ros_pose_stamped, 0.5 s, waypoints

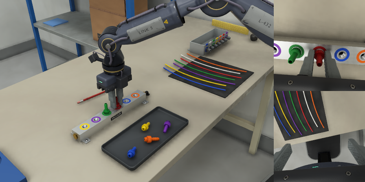R 445 15 1091, 0 0 -100, 0 -100 0, 110. L 529 567 847, 0 0 -100, 14 -99 0, 19. Camera -136 994 1383, 67 -52 -53, -63 -78 -3
right_pose: {position: {x: 0.4452, y: 0.0154, z: 1.0911}, orientation: {x: 1.000, y: 0.000, z: -0.001, w: 0.001}}
right_gripper: {position: 0.1100}
left_pose: {position: {x: 0.5286, y: 0.5668, z: 0.8466}, orientation: {x: -0.998, y: -0.070, z: -0.001, w: 0.001}}
left_gripper: {position: 0.0187}

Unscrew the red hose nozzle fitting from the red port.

right_pose: {position: {x: 0.4451, y: 0.0153, z: 1.0911}, orientation: {x: 1.000, y: 0.000, z: -0.001, w: 0.001}}
left_pose: {position: {x: 0.5292, y: 0.5664, z: 0.8473}, orientation: {x: -1.000, y: 0.028, z: -0.003, w: 0.002}}
left_gripper: {position: 0.0337}
